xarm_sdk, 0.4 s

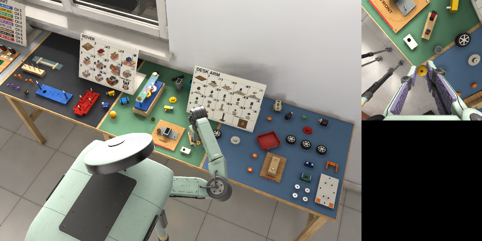R 578 -131 157, 0 0 -100, 79 -61 0, 23. Base. Camera -279 -469 1669, 51 26 -82, 41 -91 -3
arm.set_servo_cartesian([578.1, -130.7, 157.0, 179.8, 0.1, 52.6])
arm.set_gripper_position(160)
base.move(0.0, 0.0, 0.0)

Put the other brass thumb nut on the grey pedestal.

arm.set_servo_cartesian([587.7, -103.1, 156.3, 180.1, -0.2, 79.8])
arm.set_gripper_position(86)
